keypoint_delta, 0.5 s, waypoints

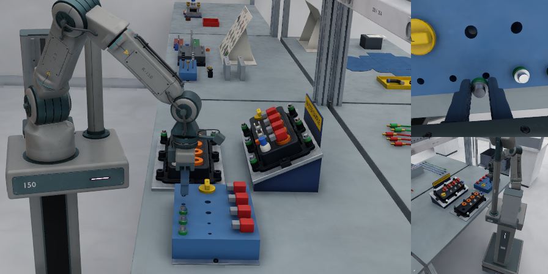R -33 675 1382, 0 100 0, 2 0 -100, 20. Base. Camera 780, 1 36 93, 100 -3 0

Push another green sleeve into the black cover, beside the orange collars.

R543480693500500489499500511 B500500500
